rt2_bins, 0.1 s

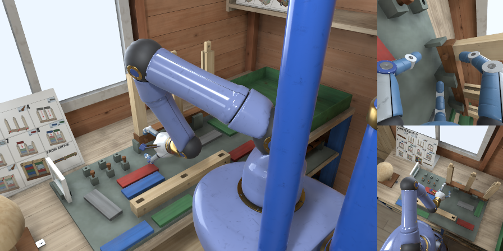R 567 23 857, 90 -1 -44, 29 -74 61, 77, tips 0 -46 147, 40 23 147, -40 23 147. Base. Camera -272 500 1519, 67 -52 -53, -63 -78 -3

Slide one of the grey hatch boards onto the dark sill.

0 127 125 127 122 140 128 115 128 128 128 128 128 128 128 128 128 128 128 128
